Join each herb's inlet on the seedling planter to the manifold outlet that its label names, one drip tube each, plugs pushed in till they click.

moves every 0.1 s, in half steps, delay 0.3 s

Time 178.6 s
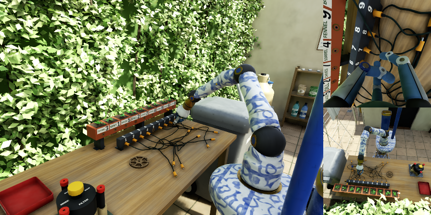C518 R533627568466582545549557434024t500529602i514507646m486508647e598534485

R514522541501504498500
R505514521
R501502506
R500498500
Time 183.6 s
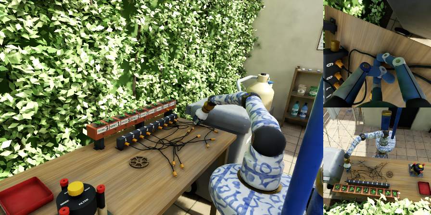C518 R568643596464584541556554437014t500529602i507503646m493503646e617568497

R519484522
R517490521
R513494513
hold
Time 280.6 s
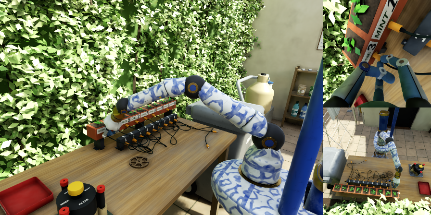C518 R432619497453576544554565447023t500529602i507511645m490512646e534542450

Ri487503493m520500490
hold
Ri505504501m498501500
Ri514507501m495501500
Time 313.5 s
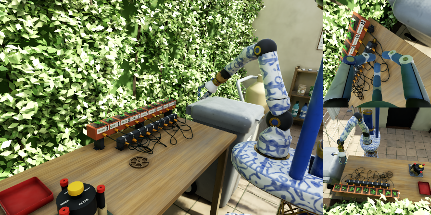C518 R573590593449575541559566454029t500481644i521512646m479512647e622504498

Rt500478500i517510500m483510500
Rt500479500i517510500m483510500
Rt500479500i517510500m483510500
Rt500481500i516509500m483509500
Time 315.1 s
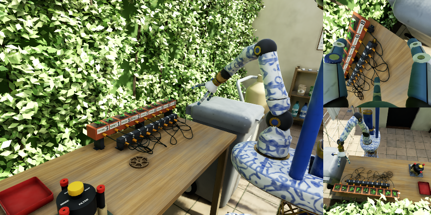C518 R573590593449575541559566454142t500417647i571541646m429541646e622504498

hold
hold
hold
hold
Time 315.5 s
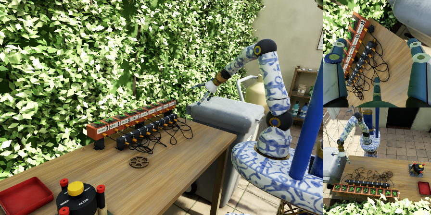C518 R573590593449575541559566454142t500417647i571541647m429541646e622504498

done
